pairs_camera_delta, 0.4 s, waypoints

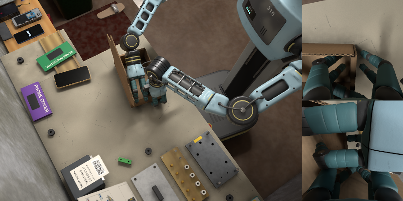R -41 -9 1132, 19 97 11, 15 8 -98, 0, tips 19 4 125, 19 10 133, -19 11 132, -19 3 127. L 16 -15 1185, -4 42 91, 38 85 -37, 35, tips 19 25 131, 19 -25 131, -19 -25 131, -19 25 131. Base. Camera 1114, 5 -39 -92

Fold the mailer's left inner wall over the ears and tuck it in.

R: position x=-16 y=-76 z=-12 rotation rx=+7.2 ry=-2.2 rz=+0.8 thumb thumb_x=+0 thumb_y=+16 thumb_z=-12 index index_x=+0 index_y=-46 index_z=-39 middle middle_x=+0 middle_y=-45 middle_z=-36 ring ring_x=+0 ring_y=+30 ring_z=-27 | L: position x=-1 y=+2 z=+0 rotation rx=+0.0 ry=+0.1 rz=+0.0 grip=+1 thumb thumb_x=+0 thumb_y=+0 thumb_z=+0 index index_x=+0 index_y=+0 index_z=+0 middle middle_x=+0 middle_y=+0 middle_z=+0 ring ring_x=+0 ring_y=+0 ring_z=+0 | base forward=+0 left=+0 turn_left=+0.0
